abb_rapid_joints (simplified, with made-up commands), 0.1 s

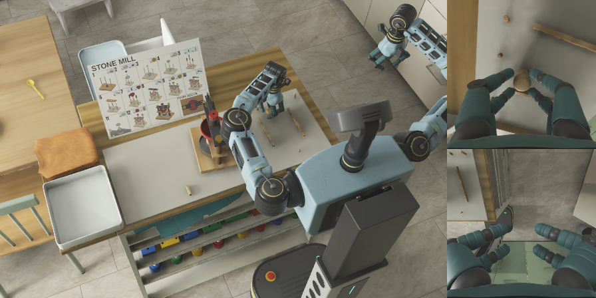R joints 126 72 -97 103 -72 114 -57, 408 -358 297, 0 0 -100, 1 -100 0, 34, tips 19 -25 109, 19 25 110, -19 25 109, -19 -26 110. L joints 89 5 -99 61 -87 81 -108, 543 0 50, 0 0 -100, -96 -29 0, 23, tips 19 19 131, 19 -19 131, -19 -19 131, -19 20 131. Torso joints 714. Base. Camera -533 636 1649, 51 -21 -83, -37 -93 1
T_ROB_R: MoveAbsJ [126.4,71.8,-96.8,102.7,-72.1,114.1,-56.6], v10, fine, tool0;
T_ROB_R: g_MoveTo 34.3;
T_ROB_R: Set_thumb [18.7,-25.2,109.4];
T_ROB_R: Set_index [18.6,25.3,109.6];
T_ROB_R: Set_middle [-18.6,25.0,109.3];
T_ROB_R: Set_ring [-18.6,-25.6,109.9];
T_ROB_L: MoveAbsJ [89.1,5.4,-98.9,60.9,-86.5,81.3,-107.6], v10, fine, tool0;
T_ROB_L: g_MoveTo 22.5;
T_ROB_L: Set_thumb [18.6,19.5,130.9];
T_ROB_L: Set_index [18.6,-19.3,131.2];
T_ROB_L: Set_middle [-18.6,-19.4,131.0];
T_ROB_L: Set_ring [-18.6,19.7,131.1];
Set_torso [714.4];
Set_base [0.0,0.0,0.0];

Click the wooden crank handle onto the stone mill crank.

T_ROB_R: Set_thumb [18.7,-26.6,109.8];
T_ROB_R: Set_index [18.6,25.2,109.5];
T_ROB_R: Set_middle [-18.6,24.7,108.9];
T_ROB_R: Set_ring [-18.6,-25.8,110.0];
T_ROB_L: MoveAbsJ [89.0,5.3,-98.9,60.8,-86.6,81.2,-107.7], v10, fine, tool0;
T_ROB_L: g_MoveTo 21.1;
T_ROB_L: Set_thumb [18.6,17.1,130.9];
T_ROB_L: Set_index [18.6,-16.9,131.2];
T_ROB_L: Set_middle [-18.6,-17.0,131.0];
T_ROB_L: Set_ring [-18.6,17.2,131.1];
Set_base [0.0,0.2,0.0];
